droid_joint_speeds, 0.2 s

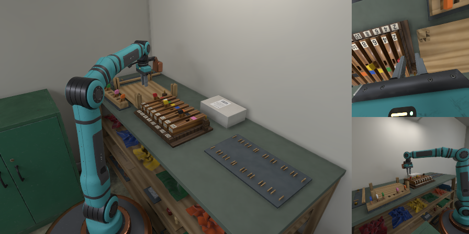R joints -41 3 88 0 90 37, 529 411 1049, 0 0 -100, -8 100 0, 25. Base. Camera -12 -847 1610, 45 73 -51, 85 -53 -1

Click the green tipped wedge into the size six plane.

[-0.34, 0.16, -0.15, 0.00, -0.01, 0.34, 0.77, 0.000, 0.000, 0.00]
